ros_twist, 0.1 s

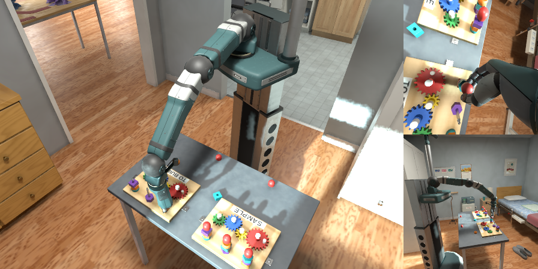R 618 235 101, -10 -59 -80, 13 79 -60, 25, tips 14 25 124, 21 67 125, 4 64 125. Base. Camera 852 863 1020, -42 -61 -67, -82 57 -2

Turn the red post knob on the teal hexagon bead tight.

twist: {linear: {x: 0.007, y: -0.003, z: 0.001}, angular: {x: 0.02, y: 0.03, z: -2.00}}
gripper: {position: 0.010}
thumb: {thumb_x: -0.002, thumb_y: 0.016, thumb_z: -0.004}
index: {index_x: 0.000, index_y: -0.010, index_z: 0.000}
middle: {middle_x: 0.000, middle_y: 0.000, middle_z: 0.000}
cmd_vel: {linear: {x: 0.000, y: 0.000}, angular: {z: 0.00}}
